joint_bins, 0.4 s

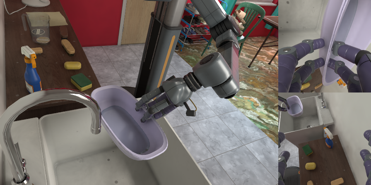R joints 49 28 -26 115 84 -88 77, 621 24 516, 14 78 -61, 98 -21 -5, 151, tips 22 -87 176, 22 87 176, -22 87 176, -22 -87 176. L joints -47 33 61 94 -88 71 -40, 363 673 193, 63 -19 -75, 77 25 58, 0, tips 22 9 175, 22 -8 175, -22 -8 175, -22 9 175. Torso joints 764. Camera 672 1078 699, -43 -64 -64, -89 42 18

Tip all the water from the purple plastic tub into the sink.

128 128 128 128 128 128 128 255 128 128 128 128 128 128 128 128 128 128 128 128 137 151 135 77 139 138 106 0 128 128 128 128 128 128 128 128 128 128 128 128 128
